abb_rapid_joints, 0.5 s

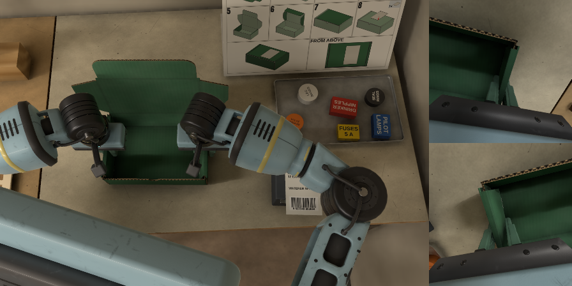R joints 124 35 -88 99 -87 92 -114, 527 -152 30, 0 2 -100, 4 100 2, 22. L joints 128 22 -92 91 -85 89 -114, 537 70 33, 1 -1 -100, 5 100 -1, 9. Torso joints 327. Base. Camera 213 -177 978, 33 0 -94, -4 -100 -1
T_ROB_R: MoveAbsJ [124.4,35.3,-87.8,99.2,-87.3,91.9,-113.5], vmax, fine, tool0;
T_ROB_R: g_MoveTo 21.5;
T_ROB_L: MoveAbsJ [128.2,21.7,-92.5,90.6,-85.0,89.0,-113.8], vmax, fine, tool0;
T_ROB_L: g_MoveTo 8.9;
Set_torso [327.0];
Set_base [0.0,0.0,0.0];

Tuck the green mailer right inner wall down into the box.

T_ROB_R: MoveAbsJ [125.2,35.4,-87.3,99.2,-86.6,92.9,-113.6], vmax, fine, tool0;
T_ROB_R: g_MoveTo 11.8;
T_ROB_L: MoveAbsJ [128.1,21.6,-92.6,90.6,-85.1,89.1,-113.7], vmax, fine, tool0;
T_ROB_L: g_MoveTo 6.1;
